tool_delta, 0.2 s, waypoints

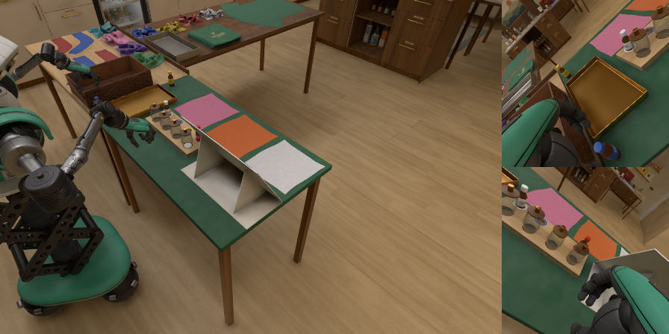R -408 800 971, 1 100 0, 74 -1 67, 31, tips 15 24 124, 24 69 125, 6 70 126, -10 41 66, -21 39 59. L -774 808 1392, -1 100 1, -81 0 -58, 50, tips 15 -17 124, 23 -81 125, 6 -82 125, -10 -40 66, -21 -39 60. Base. Camera 1792, 1 69 72, 100 -2 0

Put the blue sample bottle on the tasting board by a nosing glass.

R500500500500500500501t500499500m500501500r500500500l500500500 L492492506501500508492t500498500i500507500m500508500r500500500l500500500 B500500500
